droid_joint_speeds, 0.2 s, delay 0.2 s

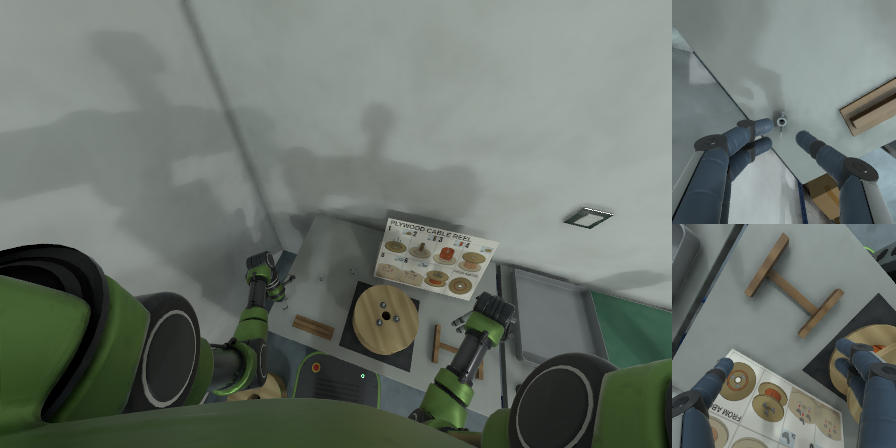R joints 31 -17 113 -18 -60 -152, 353 -421 188, 0 0 -100, -56 83 0, 112, tips 0 -65 145, 12 64 147, -12 64 147. L joints 18 -2 76 16 -110 24, 351 279 48, 0 0 -100, -75 -66 0, 24, tips 0 22 145, 12 -20 146, -12 -20 147. Torso joints 842. Base. Camera 104 11 1033, 55 9 -83, 15 -99 0

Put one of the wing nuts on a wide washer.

[0.00, 0.00, 0.00, 0.00, 0.00, 0.00, 0.11, 0.000, 0.000, 0.000, 0.000, 0.000, 0.000, 0.000, 0.000, 0.000, 0.00, 0.00, 0.00, 0.00, 0.00, 0.00, 0.80, 0.000, 0.000, 0.000, 0.000, 0.000, 0.000, 0.000, 0.000, 0.000, 0.000, 0.000, 0.000, 0.00]
